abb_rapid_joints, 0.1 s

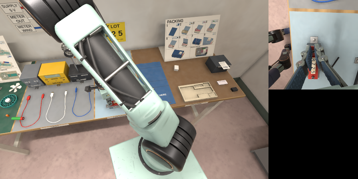R joints -36 42 -20 125 44 20 63, 394 121 53, 1 1 -100, 99 11 1, 9. Torso joints 430. Base. Camera -13 110 755, 52 -19 -83, -35 -94 0
MoveAbsJ [-35.7,41.5,-19.8,125.1,43.7,19.7,62.7], vmax, fine, tool0;
g_MoveTo 9.0;
Set_torso [430.5];
Set_base [0.0,0.0,0.0];

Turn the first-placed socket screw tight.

MoveAbsJ [-41.3,43.3,-26.3,124.7,52.5,22.8,83.4], vmax, fine, tool0;
g_MoveTo 0.0;
